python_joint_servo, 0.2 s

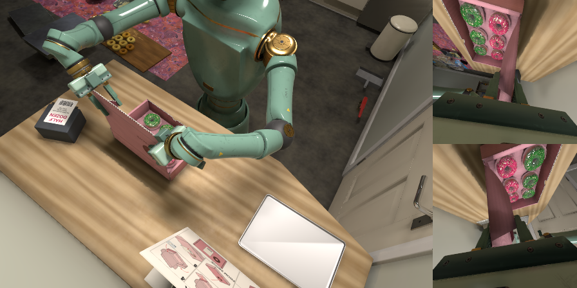R joints 87 23 -49 77 131 -108 -3, 590 -52 212, -3 66 -75, -100 1 5, 41. L joints 89 37 -55 76 142 -107 -16, 594 146 207, -3 -69 -73, 100 0 -3, 23. Torso joints 239. Base. Camera 832 487 873, -45 -27 -85, -62 78 8
right.servo_j([1.526, 0.405, -0.863, 1.341, 2.294, -1.894, -0.056])
right.gripper.move(0.041)
left.servo_j([1.556, 0.642, -0.955, 1.334, 2.483, -1.867, -0.273])
left.gripper.move(0.023)
torso.move(0.239)
base.move(0.000, 0.000, 0.000)

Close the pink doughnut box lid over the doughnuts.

right.servo_j([1.522, 0.405, -0.857, 1.344, 2.288, -1.888, -0.063])
right.gripper.move(0.037)
left.servo_j([1.567, 0.638, -0.967, 1.332, 2.485, -1.880, -0.258])
left.gripper.move(0.019)
